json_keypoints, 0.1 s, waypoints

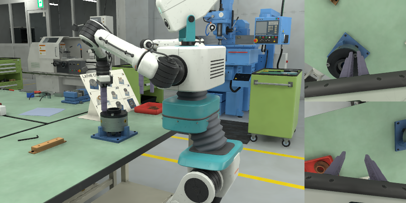R 424 -260 979, 0 0 -100, 35 94 0, 64. L 481 51 932, 0 0 -100, 75 -66 0, 12. Base. Camera -457 1191 1256, 49 -85 -20, -86 -50 0
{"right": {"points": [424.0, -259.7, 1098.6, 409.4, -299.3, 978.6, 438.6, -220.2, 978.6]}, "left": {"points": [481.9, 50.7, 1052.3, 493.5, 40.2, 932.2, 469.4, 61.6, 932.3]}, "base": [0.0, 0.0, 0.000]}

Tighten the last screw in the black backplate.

{"right": {"points": [424.1, -259.3, 1098.2, 410.2, -299.3, 978.2, 438.3, -219.2, 978.2]}, "left": {"points": [482.5, 50.7, 1051.5, 489.4, 44.1, 931.4, 474.6, 57.6, 931.5]}, "base": [-0.1, 0.0, 0.000]}
